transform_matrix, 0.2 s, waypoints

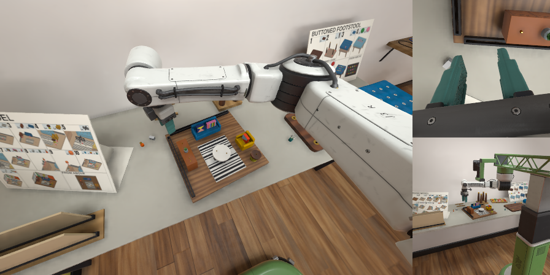R 855 196 142, 1 -1 -100, -93 -36 -1, 41. Base. Head -20 57. Camera 508 171 559, 51 -18 -84, -34 -94 0
matrix: 0.360 -0.933 0.009 0.855 -0.933 -0.360 -0.006 0.196 0.009 -0.006 -1.000 0.142; gripper: 0.041
base: 0.000 0.000 0.000
head: -0.350 1.002

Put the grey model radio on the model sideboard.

matrix: 0.372 -0.928 0.009 0.857 -0.928 -0.372 -0.006 0.199 0.009 -0.006 -1.000 0.139
head: -0.345 1.002
